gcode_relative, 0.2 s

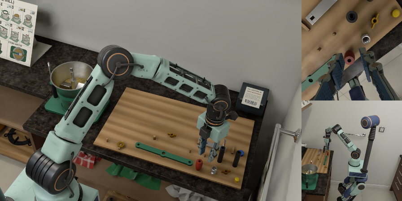R 413 -381 924, -1 0 -100, -43 -90 0, 34. Base. Camera -432 -477 2013, 66 25 -71, 38 -92 2

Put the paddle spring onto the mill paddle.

G91 G1 X-3.8 Y-25.7 Z-13.1 A0.0 B0.1 C-1.2 S33.6
